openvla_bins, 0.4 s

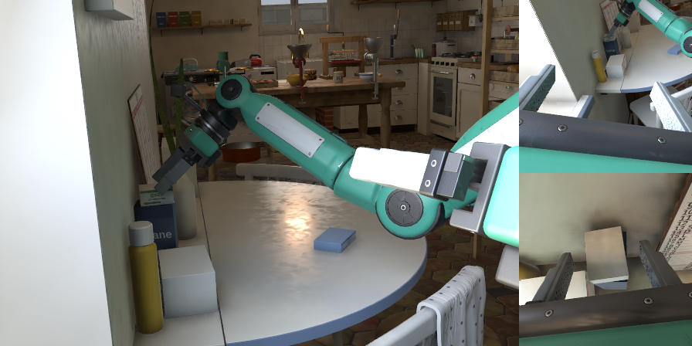R -180 15 1054, -69 73 1, -22 -22 95, 75. L 121 11 394, -44 -12 89, 85 27 45, 110. Camera 1222, -5 -97 -23

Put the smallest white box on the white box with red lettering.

121 140 129 128 128 128 174 128 128 128 128 128 128 255
